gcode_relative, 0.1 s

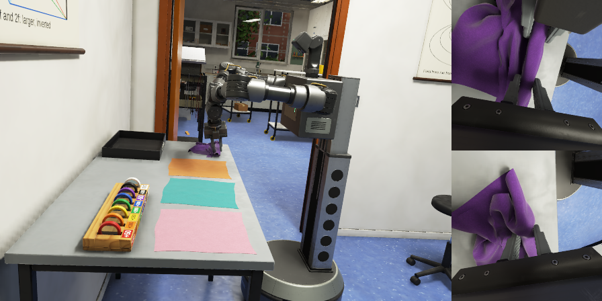R 482 -67 24, -16 24 -96, -98 4 17, 26. L 486 21 24, -18 -22 -96, -98 5 17, 25. Base. Camera 641 1766 464, -11 -96 -25, -99 9 9

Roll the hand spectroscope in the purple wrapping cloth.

T1 G91 G1 X-2.6 Y-0.1 Z0.0 A0.0 B0.0 C0.0 S21.2
T2 G91 G1 X-2.7 Y0.3 Z-0.1 A0.0 B0.0 C0.0 S21.4
M100 (base) 2.1 0.0 0.0
